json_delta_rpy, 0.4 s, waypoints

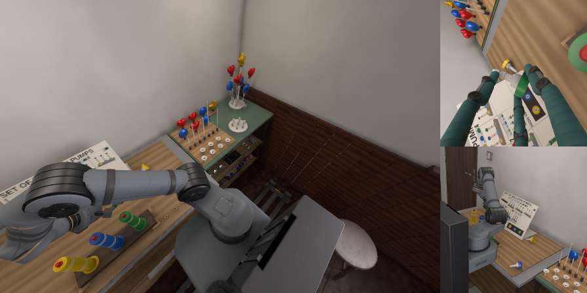R 495 258 208, 45 -56 -69, -86 -7 -50, 58. Base. Camera -6 116 848, 45 -44 -78, -70 -71 0

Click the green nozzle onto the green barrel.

{"arm": {"position": {"x": -47.9, "y": 6.3, "z": 50.2}, "rotation": {"roll": -26.7, "pitch": -12.9, "yaw": 13.5}, "grip": 0.38}, "base": {"forward": -0.1, "left": 0.2, "turn_left": 0.0}}
